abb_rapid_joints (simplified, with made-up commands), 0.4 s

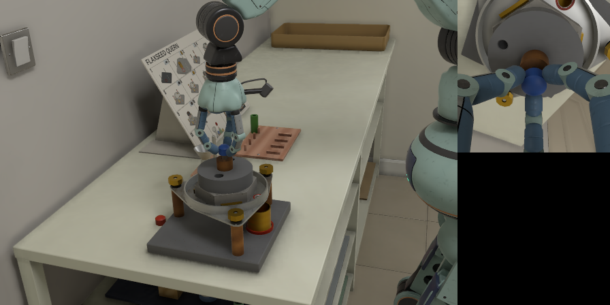R joints -36 35 88 -6 53 -50, 460 320 206, 3 -3 -100, 0 100 -3, 20, tips 0 -18 146, 16 8 146, -15 9 145. Torso joints 318. Base. Camera 87 1248 647, 33 -85 -41, -94 -34 -5
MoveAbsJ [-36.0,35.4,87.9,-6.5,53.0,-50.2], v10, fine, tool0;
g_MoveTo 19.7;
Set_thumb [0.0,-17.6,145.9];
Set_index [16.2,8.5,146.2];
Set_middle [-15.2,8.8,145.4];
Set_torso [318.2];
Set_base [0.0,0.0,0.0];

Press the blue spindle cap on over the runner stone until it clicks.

MoveAbsJ [-35.9,36.2,88.1,-6.5,51.9,-50.2], v30, fine, tool0;
g_MoveTo 4.9;
Set_thumb [0.0,-12.4,143.7];
Set_index [9.9,5.1,143.7];
Set_middle [-8.8,4.9,142.5];
Set_base [0.0,-0.1,0.0];
